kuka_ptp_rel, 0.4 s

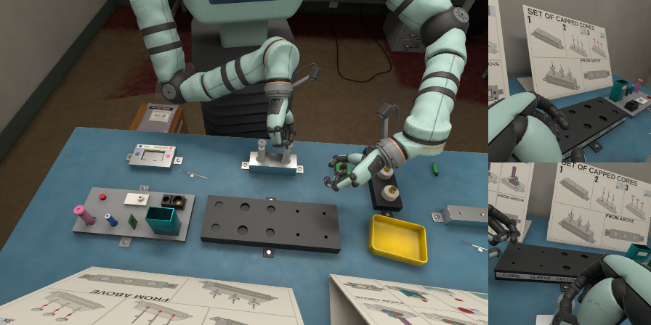R joints 32 0 -55 109 26 -133 155, 403 60 99, 34 37 -86, 76 -65 2, 0, tips 16 32 90, 16 42 91, 6 37 62. L joints 49 53 -56 81 146 -50 1, 496 120 107, -42 -71 -56, -86 50 0, 16, tips 14 -19 90, 14 -59 92, 5 -36 62. Torso joints 289. Camera 818 -95 618, -59 7 -81, 12 99 -1

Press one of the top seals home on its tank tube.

R: PTP_REL {A1 0.83, A2 0.85, A3 -0.82, A4 -0.28, A5 1.16, A6 -0.01, A7 1.51}
R: GRIP(0.4)
R: SET_thumb({thumb_x 0.1, thumb_y 1.6, thumb_z -0.4})
L: PTP_REL {A1 0.14, A2 -0.05, A3 -0.01, A4 -0.15, A5 0.06, A6 -0.12, A7 0.08}
L: GRIP(16.2)
